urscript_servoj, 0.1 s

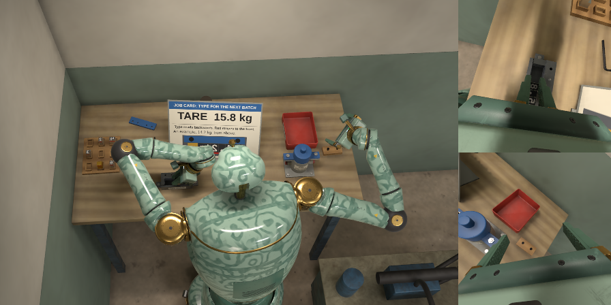R joints 117 127 -72 135 -100 83 -57, 352 -471 196, 71 9 -70, 51 -75 42, 110. L joints 121 22 -109 130 -133 133 134, 381 175 49, 11 55 -83, 98 -21 0, 16. Torso joints 210. Base. Camera -527 264 1841, 47 -16 -87, -28 -96 2
servoj([2.0453, 2.2096, -1.2512, 2.3502, -1.7527, 1.4436, -1.0010]) # right
rq_move(0) # right
servoj([2.1048, 0.3789, -1.8944, 2.2635, -2.3220, 2.3236, 2.3315]) # left
rq_move(217) # left
set_torso([0.210])
set_base([0.000, 0.000, 0.0000])

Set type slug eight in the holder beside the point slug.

servoj([2.1031, 0.3788, -1.8925, 2.2629, -2.3195, 2.3219, 2.3293]) # left
rq_move(183) # left
set_base([0.000, 0.000, 0.0005])
